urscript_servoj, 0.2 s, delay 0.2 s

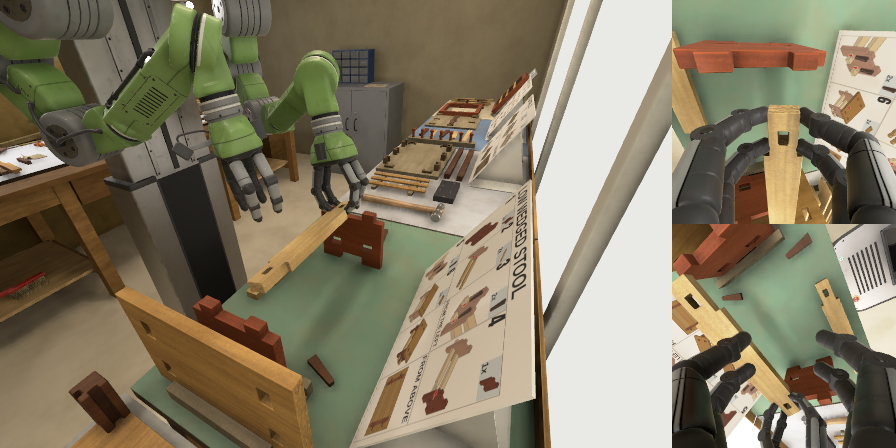R joints -15 -68 91 99 122 142 -13, 350 -138 243, 22 2 -98, -85 49 -19, 62, tips 18 -39 147, 18 39 146, -18 39 146, -18 -39 146. L joints -27 -34 74 79 138 124 -17, 441 10 188, 28 -16 -95, 96 0 28, 23, tips 18 19 145, 18 -20 146, -18 -20 147, -18 19 146. Torso joints 772. Base. Camera 700 -485 485, -42 74 -52, 88 47 -4
servoj([-0.2556, -1.1808, 1.5935, 1.7256, 2.1319, 2.4764, -0.2220]) # right
rq_move(129) # right
set_thumb([0.018, -0.039, 0.147]) # right
set_index([0.018, 0.039, 0.146]) # right
set_middle([-0.018, 0.039, 0.146]) # right
set_ring([-0.018, -0.039, 0.146]) # right
servoj([-0.4653, -0.5982, 1.2901, 1.3727, 2.4140, 2.1582, -0.2991]) # left
rq_move(209) # left
set_thumb([0.018, 0.019, 0.145]) # left
set_index([0.018, -0.020, 0.146]) # left
set_middle([-0.018, -0.020, 0.147]) # left
set_ring([-0.018, 0.019, 0.146]) # left
set_torso([0.772])
set_base([0.000, 0.000, 0.0000])

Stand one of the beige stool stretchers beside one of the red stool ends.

servoj([-0.2438, -1.1767, 1.6185, 1.6988, 2.1764, 2.4484, -0.5094]) # right
set_index([0.018, 0.039, 0.147]) # right
set_middle([-0.018, 0.039, 0.147]) # right
set_ring([-0.018, -0.039, 0.147]) # right
servoj([-0.5070, -0.7900, 1.4013, 1.4837, 2.3392, 2.2979, -0.4235]) # left
rq_move(238) # left
set_thumb([0.018, -0.013, 0.129]) # left
set_index([0.018, 0.023, 0.119]) # left
set_middle([-0.018, 0.026, 0.118]) # left
set_ring([-0.018, -0.025, 0.118]) # left
set_base([0.000, 0.000, 0.0001])
